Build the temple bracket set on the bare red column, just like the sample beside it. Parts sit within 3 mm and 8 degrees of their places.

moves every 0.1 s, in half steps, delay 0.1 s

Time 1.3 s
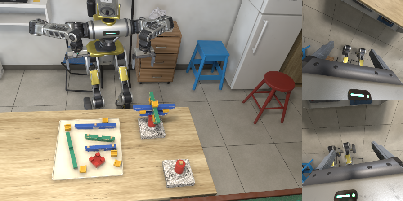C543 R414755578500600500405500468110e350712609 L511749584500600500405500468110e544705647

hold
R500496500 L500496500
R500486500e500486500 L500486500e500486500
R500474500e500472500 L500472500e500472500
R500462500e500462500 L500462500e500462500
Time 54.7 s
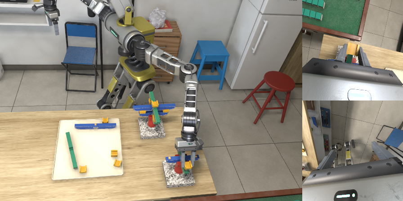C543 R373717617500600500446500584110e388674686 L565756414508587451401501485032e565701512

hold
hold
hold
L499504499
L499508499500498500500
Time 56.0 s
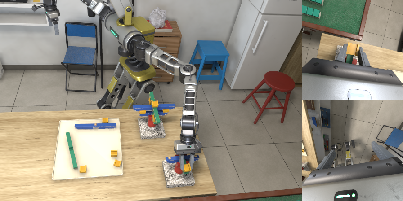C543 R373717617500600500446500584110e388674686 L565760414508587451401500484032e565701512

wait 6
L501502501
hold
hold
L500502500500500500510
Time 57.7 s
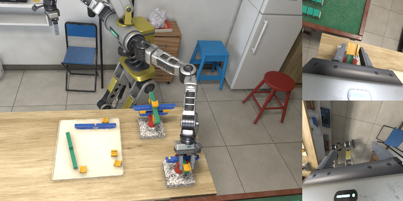C543 R373717617500600500446500584110e388674686 L565760414508587451401500484041e565701512

L499464499
L489442503503498500500
L473430508503492500500
L447446516503480500500
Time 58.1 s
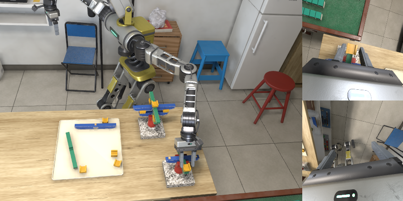C543 R373717617500600500446500584110e388674686 L564753414508587452401500483041e565700513

L425472523503470500500
L412496525504466501500
L411510526504464504506
L413520526504464504500
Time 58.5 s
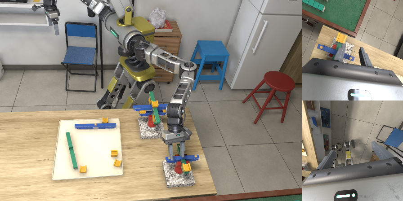C543 R373717617500600500446500584110e388674686 L549746419517588456406501465041e564697511

L416526526504464501500
L416530526504462501500
L418534527504462504500
L418536527503464506500
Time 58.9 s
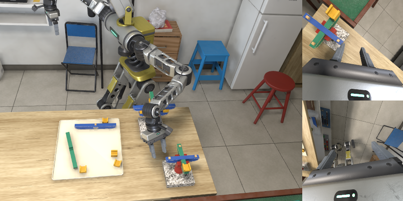C543 R373717617500600500446500584110e388674686 L531751425527590465420501441047e556699504

L418538527503464506500
L419542526504464504500
L420546525504464504500
L422548526502464504500
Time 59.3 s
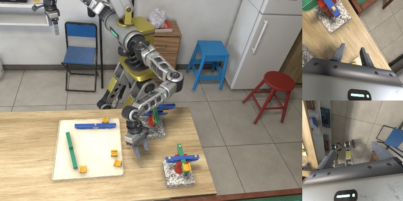C543 R373717617500600500446500584110e388674686 L513759430532592476438500421047e545703496

L423550524502462504500
L426554524503462506500
L429558524503466506500
L437564521502472504500
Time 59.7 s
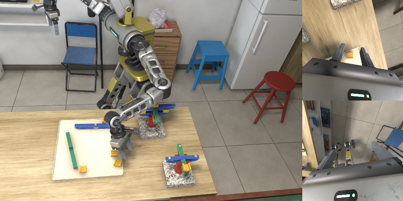C543 R373717617500600500446500584110e388674686 L496770436534593487463501407047e531709490

L448568515500478503500e450522492
L468558508499488501500e466518496
L487540502499496501500
L499522501
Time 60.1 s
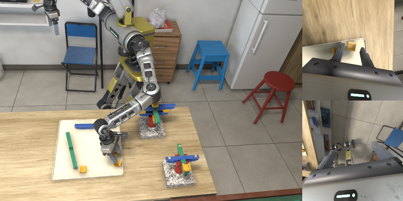C543 R372717617500600500446500584110e388675686 L485784439534594493479500402047e521715488

hold
hold
hold
hold
L500512500
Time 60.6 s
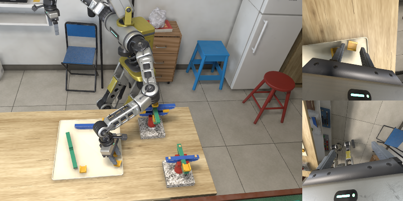C543 R373717617500600500446500584110e388675686 L485787439534594493479500402047e520716488

L499524499
L499534499
L499534501
L500528500
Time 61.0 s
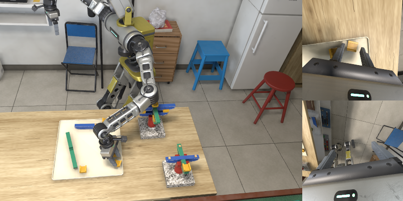C543 R373717617500600500446500584110e388675686 L485791439534594493479500402047e519718488

L500520500
L500510500
L500504500
hold
